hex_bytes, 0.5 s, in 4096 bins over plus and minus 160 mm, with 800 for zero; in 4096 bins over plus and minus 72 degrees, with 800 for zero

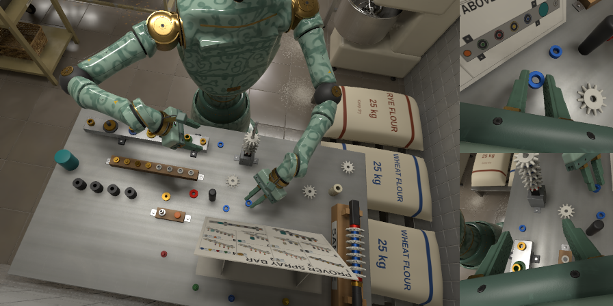R -52 800 415, 70 71 10, 14 0 -99, 70. L 136 976 257, -59 71 -39, -53 2 85, 21. Base. Camera 1029, 6 91 41, 100 -6 0

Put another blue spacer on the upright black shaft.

8068017FF8008008005D59478ED2728FC8086FBFF4800800800
